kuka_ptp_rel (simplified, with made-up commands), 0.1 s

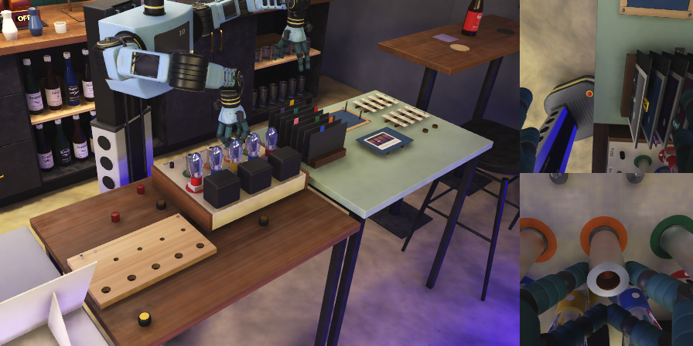R joints 100 14 -113 117 81 -70 40, 346 0 140, 15 -2 -99, 42 90 4, 22, tips 18 -18 130, 19 20 131, -19 5 126, -19 -4 126. L joints 101 90 -85 117 -83 104 6, 372 400 305, 0 0 -100, 93 -37 0, 112, tips 19 66 131, 19 -66 131, -19 -66 131, -19 66 131. Torso joints 732. Base. Camera 971 -1296 952, -32 78 -54, 91 41 7

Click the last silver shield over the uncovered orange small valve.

R: PTP_REL {A1 -0.08, A2 0.02, A3 -0.16, A4 0.11, A5 -0.19, A6 0.10, A7 0.15}
R: GRIP(6.9)
